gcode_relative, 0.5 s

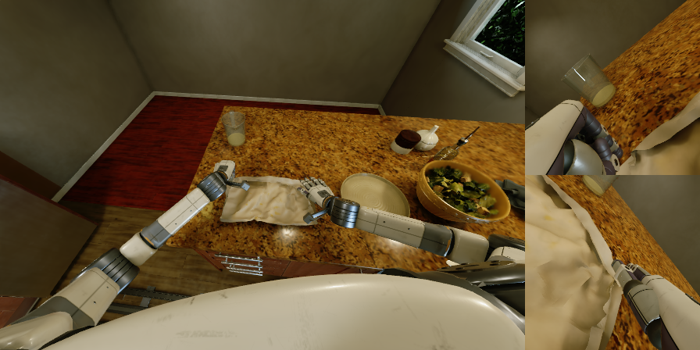R 432 -271 946, 15 -8 -99, 98 12 14, 28, tips 55 104 74, 27 144 97, 4 150 106, -18 145 97, -40 123 85. L 600 45 978, 30 -7 -95, -92 23 -31, 0, tips 21 -44 80, 17 -48 125, 6 -44 74, -10 -40 66, -22 -39 59. Base. Head -9 53. Camera 123 -12 1598, 59 -9 -80, -16 -99 0

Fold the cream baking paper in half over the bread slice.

T1 G91 G1 X1.1 Y3.9 Z-20.8 A0.0 B0.0 C0.0 S27.9
T2 G91 G1 X1.4 Y-1.7 Z-26.5
